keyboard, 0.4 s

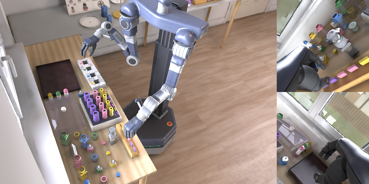R -271 1205 1415, -30 90 -31, -64 -43 -63, 42, tips 15 18 124, 24 75 126, 6 75 125, -10 40 66, -22 39 60. L 38 1318 853, 0 98 -20, 87 9 48, 9, tips 15 -29 125, 15 -64 126, 7 -44 74, -10 -40 66, -21 -39 59. Base. Camera 1442, 5 74 67, 100 -7 0

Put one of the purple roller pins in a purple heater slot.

R> x1 L> d7 f19 s15
